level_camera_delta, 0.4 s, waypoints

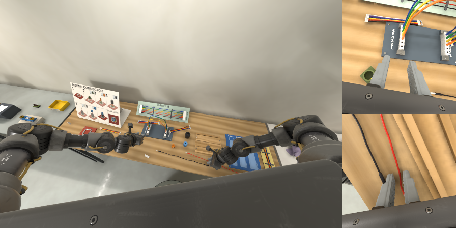R 262 816 202, -19 98 9, 43 0 90, 16. L -208 715 350, 17 77 62, 96 1 -28, 33. Base. Camera 830, 0 80 59, 100 0 0

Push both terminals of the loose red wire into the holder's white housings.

R500498501500500500484 L500500501500500500507 B500500500
